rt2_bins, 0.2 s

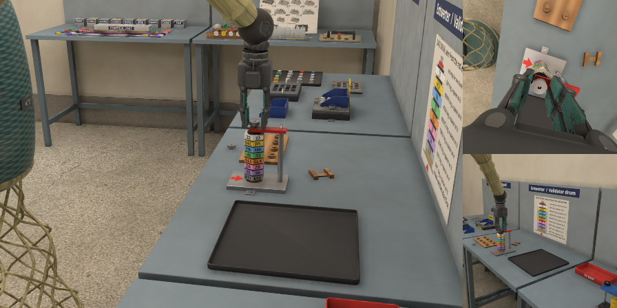R 761 58 179, 0 0 -100, 100 -9 0, 34. Base. Camera 799 -1257 591, -7 93 -36, 100 7 -1

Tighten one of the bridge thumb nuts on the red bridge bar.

0 128 129 128 128 130 158 178 128 128 128
